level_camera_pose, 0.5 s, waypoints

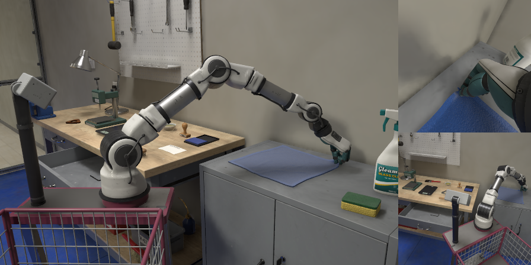R 520 492 1259, 11 95 30, 83 8 -55, 0, tips 15 40 126, 16 56 127, 6 43 74, -10 40 66. Camera 684, -1 28 96, 100 3 0
R630623565511595530583508445000t500500500i500500500m500500500r500500500

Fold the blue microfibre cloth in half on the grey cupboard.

R628619565511595530584508446000t504532485i506468484m500500495r500500495
